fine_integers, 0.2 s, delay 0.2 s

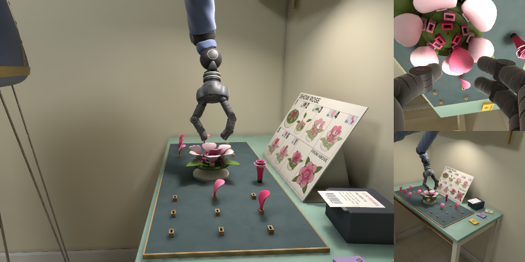R 738 -126 960, -11 -40 -91, 87 -47 10, 45, tips 0 -35 177, 15 33 178, -15 32 178. Base. Camera 435 -926 1174, 28 93 -23, 96 -30 -2
73810,-12643,95951,24321,14127,-4268,4465,0,-3470,17703,1517,3264,17802,-1517,3225,17765,0,0,0

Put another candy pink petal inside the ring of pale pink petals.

75521,-6977,96073,29168,3868,-5298,4508,0,-3421,17689,1517,3243,17792,-1517,3262,17766,0,-12,-5
